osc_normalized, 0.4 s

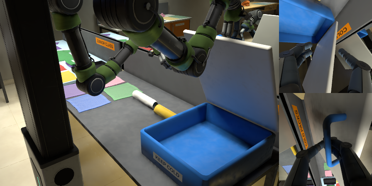R 694 -87 1365, -2 1 -100, -100 0 2, 0, tips 0 -6 144, 12 3 146, -12 2 146. L 632 203 1214, 47 -53 -71, 87 42 26, 69, tips 0 44 145, 12 -42 146, -12 -43 146. Base. Camera -255 -760 1644, 51 75 -42, 82 -58 -4

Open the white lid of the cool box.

[0.000, 0.000, 0.000, 0.000, 0.000, 0.000, 1.00, 0.000, 0.000, 0.000, 0.000, 0.000, 0.000, 0.000, 0.000, 0.000, 0.167, -0.133, 0.166, -0.212, -0.213, -0.042, -0.11, 0.000, 0.000, 0.000, 0.000, 0.000, 0.000, 0.000, 0.000, 0.000, 0.000, 0.000, 0.000]
